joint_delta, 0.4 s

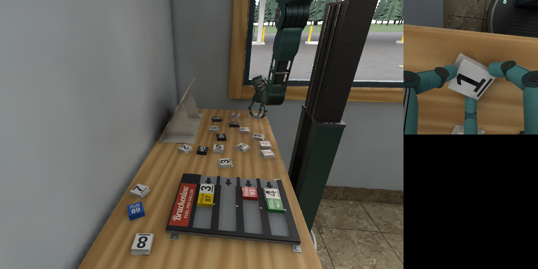R joints 80 5 93 -23 -65 -143, 105 -390 21, 0 0 -100, 41 91 0, 50, tips 0 -29 151, 31 18 152, -31 18 152. Torso joints 812. Base. Camera 300 976 573, 12 -88 -47, -99 -13 -1

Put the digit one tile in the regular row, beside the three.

R443490594508420473485t500508497i484491495m515491495
